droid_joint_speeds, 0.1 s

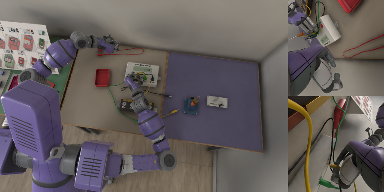R joints 46 65 -12 125 39 -32 -48, 589 -273 74, 90 -27 -33, 29 96 0, 1, tips 17 34 107, 19 55 109, 7 46 63, -10 43 55. L joints 126 5 -77 51 101 -47 -126, 745 -124 147, 86 -37 -35, 50 71 49, 10, tips 18 -29 107, 18 -65 108, 7 -43 74, -10 -40 66. Torso joints 261. Base. Camera 121 -371 1068, 33 4 -94, 14 -99 1

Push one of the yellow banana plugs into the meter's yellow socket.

[0.00, 0.00, 0.00, 0.00, 0.00, 0.00, 0.00, 1.00, -0.005, -0.015, 0.005, -0.005, 0.010, 0.005, 0.000, 0.000, 0.000, 0.000, 0.000, 0.000, 0.00, 0.00, 0.00, 0.00, 0.00, 0.00, 0.00, 0.89, 0.000, 0.000, 0.000, 0.000, 0.000, 0.000, 0.000, 0.000, 0.000, 0.000, 0.000, 0.000, 0.000, 0.000, 0.000, 0.00]
